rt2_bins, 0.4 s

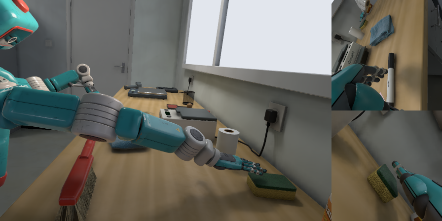R 423 -541 21, 30 -32 -90, 61 -66 44, 16, tips 37 68 49, 17 95 64, 3 95 73, -11 96 64, -26 81 56. L 440 124 68, 0 0 -100, -9 100 0, 63, tips 10 8 81, 14 -68 82, 3 -70 83, -9 -70 81, -18 -67 68. Camera -61 -677 287, 77 60 -22, 63 -77 9

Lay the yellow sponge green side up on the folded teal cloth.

0 133 122 115 124 125 126 189 128 128 128 128 128 128 128 128 128 128 128 128 128 128 128 128 128 128 128 128 128 0 128 128 128 128 128 128 128 128 128 128 128 128 128 128 128
